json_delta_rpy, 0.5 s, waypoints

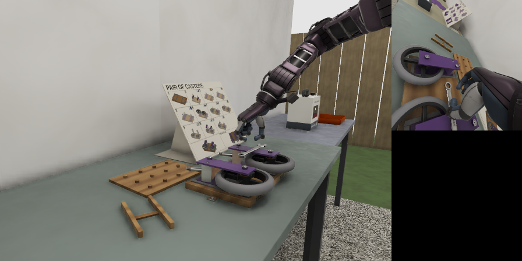R 371 -263 113, -1 2 -100, 94 34 0, 13, tips 14 20 90, 15 55 91, 5 36 62, -8 34 55, -18 33 50. Base. Camera 428 514 307, 13 -97 -21, -99 -13 1

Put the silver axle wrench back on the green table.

{"arm": {"position": {"x": -12.1, "y": -34.4, "z": 0.4}, "rotation": {"roll": 0.5, "pitch": -0.1, "yaw": -34.5}, "thumb": {"thumb_x": 1.0, "thumb_y": 1.0, "thumb_z": 1.0}, "index": {"index_x": 0.0, "index_y": 2.0, "index_z": 1.0}, "middle": {"middle_x": 0.0, "middle_y": 0.0, "middle_z": 1.0}, "ring": {"ring_x": 0.0, "ring_y": 0.0, "ring_z": 1.0}, "little": {"little_x": 0.0, "little_y": 0.0, "little_z": 1.0}}, "base": {"forward": 0.0, "left": -0.1, "turn_left": 0.0}}
